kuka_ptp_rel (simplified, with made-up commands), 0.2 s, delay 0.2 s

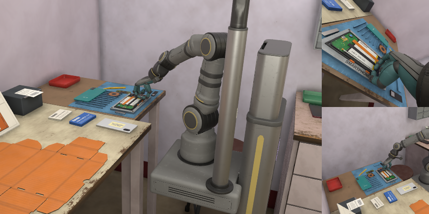R joints 27 -15 -13 134 35 33 -58, 363 -165 14, 3 2 -100, 99 -12 3, 0, tips 14 31 90, 15 48 92, 6 36 59. Torso joints 340. Base. Camera -214 1134 581, 32 -86 -39, -93 -36 3

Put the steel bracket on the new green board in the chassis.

PTP_REL {A1 0.13, A2 -0.18, A3 0.15, A4 -0.23, A5 -0.37, A6 0.33, A7 0.46}
